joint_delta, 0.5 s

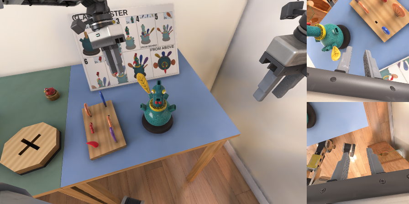R joints 130 43 -121 114 -64 78 -145, 390 -175 231, 0 0 -100, 42 -91 0, 37. L joints 108 39 -123 72 -43 87 -1, 469 223 162, -36 -31 -88, 30 85 -43, 26. Torso joints 359. Base. Head 13 50. Camera 115 18 467, 62 15 -77, 23 -97 0

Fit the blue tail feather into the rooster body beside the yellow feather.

L522542477553464477722500 B500500500
